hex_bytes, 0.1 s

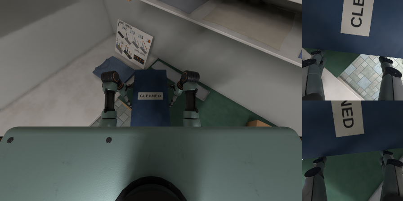R 140 663 328, -28 96 0, 7 2 100, 126, tips 0 -74 146, 12 74 147, -12 74 147. L -148 665 328, 29 96 0, 7 -3 -100, 126, tips 0 75 145, 12 -74 146, -12 -74 146. Base. Head 0 66. Camera 819, 0 91 41, 100 0 0

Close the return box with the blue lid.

7FA7FD7FD8008008000008008008008008008008008008008008008008008008001318007F18008008008008008008007DF7E67DC800800
